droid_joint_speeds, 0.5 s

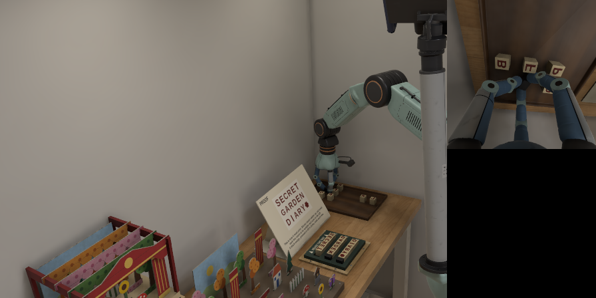R joints -4 54 71 0 48 -93, 604 51 26, 0 1 -100, -13 99 1, 14, tips 0 -8 146, 17 9 146, -15 8 146. Torso joints 287. Base. Camera -822 1017 943, 86 -33 -39, -40 -91 -10

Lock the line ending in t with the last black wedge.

[0.00, -0.07, 0.01, 0.00, 0.05, 0.00, 1.00, 0.000, 0.000, 0.000, 0.000, 0.000, 0.000, 0.000, 0.000, 0.000, 0.000, 0.000, 0.000, 0.000]
